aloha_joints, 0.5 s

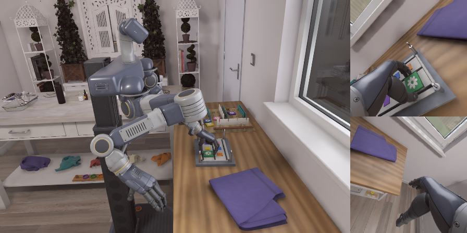R joints 46 101 101 111 -73 -105 -140, 140 -527 200, 0 0 -100, 96 -27 0, 96, tips 15 -12 123, 21 106 124, 4 106 125, -13 107 122, -28 104 102. L joints 26 26 -86 106 -8 -87 59, 410 -1 46, 3 0 -100, -100 6 -3, 53, tips 15 -11 125, 24 -79 126, 6 -79 126, -10 -43 56, -22 -42 51. Torso joints 580. Base. Camera 266 -1129 755, -2 92 -40, 100 0 -5
[0.456, 0.449, -1.495, 1.849, -0.134, -1.526, 1.037, 0.56, 0.015, -0.011, 0.125, 0.024, -0.079, 0.126, 0.006, -0.079, 0.126, -0.010, -0.043, 0.056, -0.022, -0.042, 0.051, 0.808, 1.767, 1.759, 1.942, -1.279, -1.832, -2.443, 1.00, 0.015, -0.012, 0.123, 0.021, 0.106, 0.124, 0.004, 0.106, 0.125, -0.013, 0.107, 0.122, -0.028, 0.104, 0.102, 0.580, 0.000, 0.000, 0.000]

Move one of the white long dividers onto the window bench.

[0.385, 0.497, -1.411, 1.901, -0.087, -1.614, 1.022, 0.61, 0.015, -0.010, 0.125, 0.024, -0.084, 0.126, 0.006, -0.084, 0.126, -0.010, -0.041, 0.064, -0.021, -0.040, 0.056, 0.808, 1.767, 1.759, 1.942, -1.279, -1.831, -2.443, 1.00, 0.015, -0.012, 0.123, 0.021, 0.106, 0.124, 0.004, 0.106, 0.125, -0.013, 0.107, 0.122, -0.028, 0.104, 0.102, 0.580, 0.000, 0.000, 0.000]
